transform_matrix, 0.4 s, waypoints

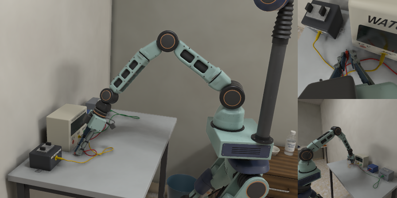R 689 5 24, 45 17 -88, 35 -94 0, 17. Base. Camera 451 1368 727, -4 -95 -31, -100 3 6
matrix: 0.821 0.352 0.449 0.689 0.307 -0.936 0.173 0.005 0.481 -0.005 -0.877 0.024; gripper: 0.017
base: 0.000 0.000 0.000

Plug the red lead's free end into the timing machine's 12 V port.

matrix: 0.908 0.333 0.256 0.692 0.319 -0.943 0.095 0.009 0.273 -0.004 -0.962 0.021
